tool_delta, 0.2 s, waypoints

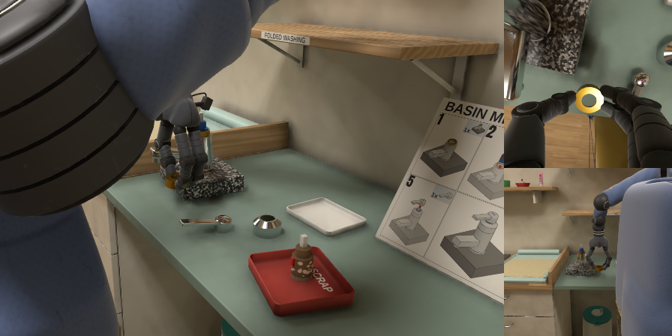R -143 354 943, 0 100 0, 62 0 -78, 39, tips 0 -31 176, 15 29 177, -15 32 178. Camera 439, 1 34 94, 100 -3 0

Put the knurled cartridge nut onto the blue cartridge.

R512490451499499465486t500525491i500483494m500477493
